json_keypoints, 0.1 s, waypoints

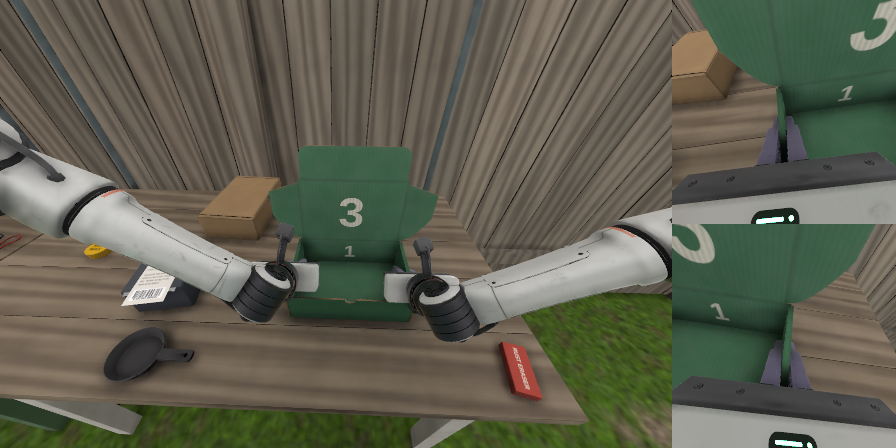R 525 -154 26, 78 -2 -62, -2 -100 0, 9. L 533 101 40, 77 -2 -64, -3 -100 0, 10. Base. Camera 154 2 472, 78 1 -62, 2 -100 0
{"right": {"points": [430.8, -151.1, 101.4, 524.8, -138.9, 26.3, 524.2, -168.2, 26.5]}, "left": {"points": [441.3, 103.4, 116.8, 532.9, 86.4, 39.7, 533.6, 116.0, 39.8]}, "base": [0.0, 0.0, 0.000]}

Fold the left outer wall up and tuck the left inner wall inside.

{"right": {"points": [430.1, -151.5, 99.6, 524.4, -140.8, 25.3, 524.4, -160.8, 25.3]}, "left": {"points": [436.9, 103.5, 90.2, 533.7, 89.6, 19.3, 533.8, 116.5, 19.3]}, "base": [-0.1, -0.2, -0.001]}
